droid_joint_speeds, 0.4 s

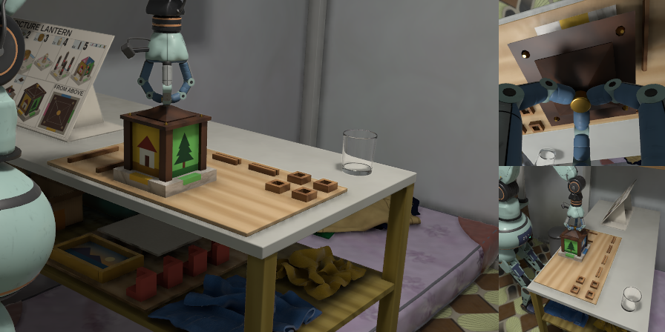R joints -2 16 115 -2 42 -42, 413 13 958, -1 -2 -100, 69 72 -2, 15, tips 0 -17 132, 12 7 131, -13 7 132. Torso joints 274. Base. Camera -636 -1018 1298, 76 58 -30, 62 -78 4

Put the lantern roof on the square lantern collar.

[0.00, -0.01, 0.00, 0.00, 0.01, 0.00, 0.82, 0.000, -0.037, 0.012, 0.037, 0.021, 0.017, -0.038, 0.027, 0.017, 0.000, 0.000, 0.000, 0.000]
